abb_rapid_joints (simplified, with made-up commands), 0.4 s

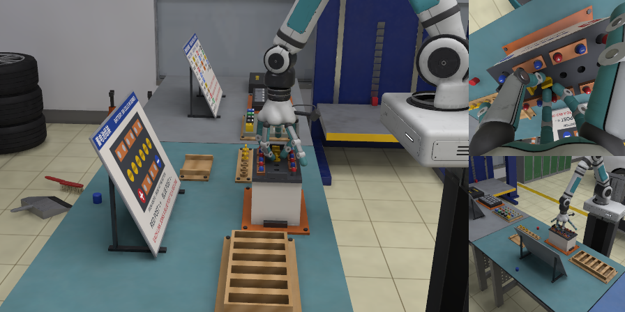R joints 22 22 132 0 27 -33, 416 -145 158, 0 0 -100, 98 17 0, 19, tips 0 -17 147, 113 -37 129, 10 15 146, -10 15 147, -113 -37 129. Torso joints 774. Base. Camera 587 1311 684, -4 -94 -34, -100 4 1
MoveAbsJ [22.3,21.8,131.5,0.2,26.6,-32.6], v10, fine, tool0;
g_MoveTo 19.4;
Set_thumb [0.0,-17.5,146.9];
Set_index [113.0,-36.6,128.7];
Set_middle [10.0,14.8,146.5];
Set_ring [-10.2,14.6,146.9];
Set_little [-112.7,-36.7,129.0];
Set_torso [773.7];
Set_base [0.0,0.0,0.0];

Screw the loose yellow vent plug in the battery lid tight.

MoveAbsJ [22.2,21.9,131.5,0.1,26.5,-32.4], v10, fine, tool0;
g_MoveTo 15.2;
Set_thumb [0.0,-12.5,146.4];
Set_index [112.7,-36.5,129.0];
Set_middle [8.5,11.7,146.5];
Set_ring [-8.1,11.6,146.9];
Set_little [-113.0,-36.4,129.1];
Set_base [0.0,-0.1,0.0];
